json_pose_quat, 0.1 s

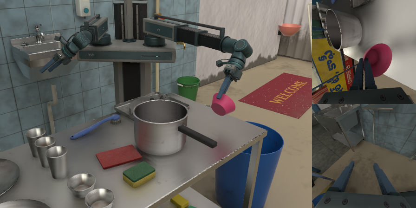R 483 -346 1003, 2 -79 -62, -96 16 -24, 60. L 714 482 975, 53 -43 -73, -56 46 -68, 3. Camera 1864 273 1455, -91 -5 -41, -5 100 0
{"right": {"position": [0.483, -0.346, 1.003], "rotation": [0.254, 0.541, -0.717, 0.358], "gripper": 0.060}, "left": {"position": [0.714, 0.482, 0.975], "rotation": [0.159, -0.398, 0.841, -0.331], "gripper": 0.003}}

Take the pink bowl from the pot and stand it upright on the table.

{"left": {"position": [0.719, 0.478, 0.952], "rotation": [0.129, -0.412, 0.862, -0.267], "gripper": 0.000}}
